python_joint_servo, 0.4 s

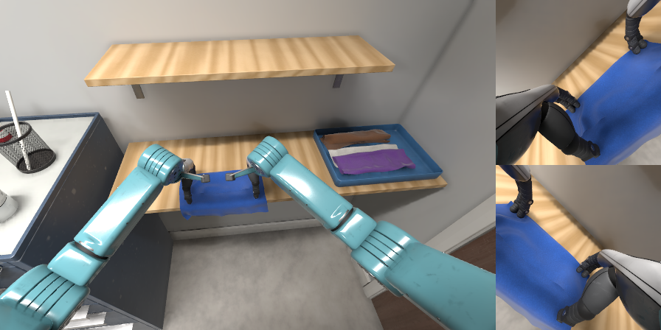R joints 42 8 -43 83 8 -80 42, 559 -77 19, -7 0 -100, 100 -1 -7, 77, tips 15 1 124, 21 93 125, 4 93 125. L joints 40 13 -39 85 11 -78 36, 562 115 19, -7 0 -100, -100 2 7, 77, tips 15 -1 124, 21 -93 125, 4 -92 125. Torso joints 328. Base. Camera 139 -9 562, 67 -8 -74, -12 -99 0
right.servo_j([0.739, 0.142, -0.745, 1.440, 0.135, -1.392, 0.726])
right.gripper.move(0.077)
right.move_thumb(0.015, 0.001, 0.124)
right.move_index(0.021, 0.093, 0.125)
right.move_middle(0.004, 0.093, 0.125)
left.servo_j([0.704, 0.221, -0.674, 1.491, 0.196, -1.362, 0.634])
left.gripper.move(0.077)
left.move_thumb(0.015, -0.001, 0.124)
left.move_index(0.021, -0.093, 0.125)
left.move_middle(0.004, -0.092, 0.125)
torso.move(0.328)
base.move(0.000, 0.000, 0.000)

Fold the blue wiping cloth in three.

right.servo_j([0.746, 0.138, -0.743, 1.422, 0.139, -1.382, 0.722])
right.gripper.move(0.078)
right.move_index(0.021, 0.094, 0.125)
right.move_middle(0.004, 0.095, 0.125)
left.servo_j([0.725, 0.233, -0.702, 1.472, 0.220, -1.348, 0.652])
left.gripper.move(0.078)
left.move_index(0.021, -0.093, 0.126)
left.move_middle(0.004, -0.094, 0.126)
